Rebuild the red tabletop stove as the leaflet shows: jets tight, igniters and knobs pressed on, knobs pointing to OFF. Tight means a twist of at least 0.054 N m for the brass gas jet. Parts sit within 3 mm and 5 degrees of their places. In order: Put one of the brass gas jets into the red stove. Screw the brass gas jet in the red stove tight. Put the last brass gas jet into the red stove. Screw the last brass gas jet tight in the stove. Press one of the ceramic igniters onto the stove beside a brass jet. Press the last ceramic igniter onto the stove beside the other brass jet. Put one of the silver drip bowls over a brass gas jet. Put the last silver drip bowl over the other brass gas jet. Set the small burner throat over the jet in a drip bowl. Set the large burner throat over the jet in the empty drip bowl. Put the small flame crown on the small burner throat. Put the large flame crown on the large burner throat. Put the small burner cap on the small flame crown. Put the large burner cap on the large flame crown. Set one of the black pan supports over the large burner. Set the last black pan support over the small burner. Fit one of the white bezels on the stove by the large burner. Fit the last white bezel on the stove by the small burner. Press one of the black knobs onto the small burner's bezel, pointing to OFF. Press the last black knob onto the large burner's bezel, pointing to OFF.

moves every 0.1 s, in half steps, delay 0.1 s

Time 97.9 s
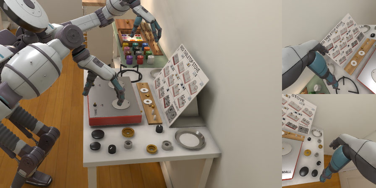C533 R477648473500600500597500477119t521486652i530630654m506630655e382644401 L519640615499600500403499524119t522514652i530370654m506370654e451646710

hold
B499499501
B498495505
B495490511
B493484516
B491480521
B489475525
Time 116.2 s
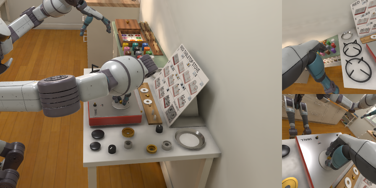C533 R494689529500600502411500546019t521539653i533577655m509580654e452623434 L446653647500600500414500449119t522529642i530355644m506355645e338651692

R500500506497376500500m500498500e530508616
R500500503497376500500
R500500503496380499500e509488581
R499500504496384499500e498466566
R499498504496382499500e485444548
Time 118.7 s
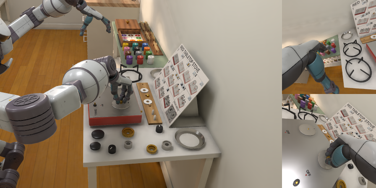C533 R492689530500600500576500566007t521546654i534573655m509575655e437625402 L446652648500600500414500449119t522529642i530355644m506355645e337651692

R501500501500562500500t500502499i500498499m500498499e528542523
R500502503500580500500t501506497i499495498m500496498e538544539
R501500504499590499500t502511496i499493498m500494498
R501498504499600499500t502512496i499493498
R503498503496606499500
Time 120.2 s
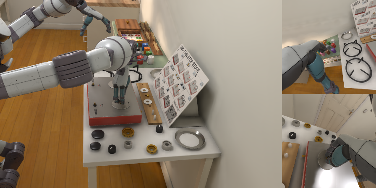C533 R493689531501600501461501408003t520547653i533570654m509570653e454615459 L446653648500600500414500449119t522529642i530355644m506355645e337651692

R500502492499620501500e504520482
R500504492500620503500
R497504491501620501500t504514495i500496499e496510436
R496504493501620501500i500497499m500499500e488502416
R496502493501620501500e478494401
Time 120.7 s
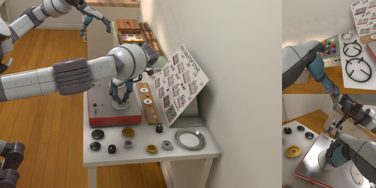C533 R494688530501600499400501494003t519547653i533568654m509572653e454618453 L446653648500600500414500449119t522529642i530355644m506355645e337651692

R496502493504622501500t505514496e469488385
R494504494506622500500t506515495e456476378
R493502496504620499500t504510497i499498499e445464384
R493502496503620500500t501502500i500499500m500499500e436448400
R493502499506608500500t499498500i500499500m500499500
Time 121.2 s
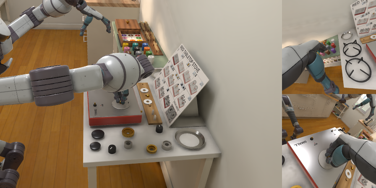C533 R494688529500600498450502587003t520548653i534569654m509573654e445612427 L446652647500600500414500449119t522529642i530355644m506355645e337651692

R496498499506566500500i500500499m500500499
R496496499504524499500t500498500i500501500m500501500e485494476
Ri500502500
R501502499t500496500i500504500m500503500
Rt501493500i500506500m500506500
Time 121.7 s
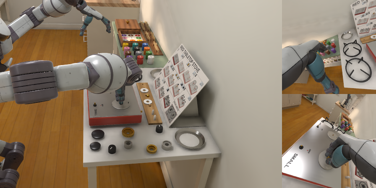C533 R493688529500600500489500599008t519544653i534571653m509575654e436605416 L446653648500600500414500449119t522529642i530355644m506355645e337651692

R500500500500500500500i500506501m500507500
Rt502496500m500505501
R501500501500490500500i500502501m500500501
R501500501500448500500
R503502500499406501500i500501500m500497500
